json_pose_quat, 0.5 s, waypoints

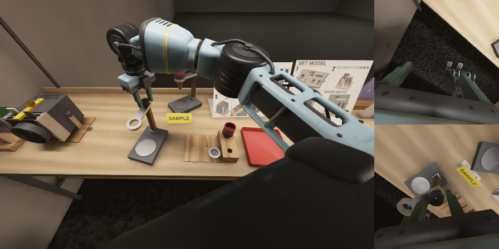R 602 -29 1033, -1 0 -100, 54 -84 0, 42. L 412 467 1143, 0 0 -100, 0 -100 0, 110. Base. Head -22 48. Camera 170 -30 1345, 61 -25 -75, -38 -92 0
{"right": {"position": [0.602, -0.029, 1.033], "rotation": [0.001, 0.959, 0.284, -0.004], "gripper": 0.042}, "left": {"position": [0.412, 0.467, 1.143], "rotation": [0.001, 1.000, 0.000, 0.001], "gripper": 0.110}, "base": [0.000, 0.000, 0.000], "head": [-0.393, 0.846]}

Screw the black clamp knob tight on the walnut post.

{"right": {"rotation": [0.002, 0.953, 0.303, -0.006], "gripper": 0.005}, "head": [-0.391, 0.846]}
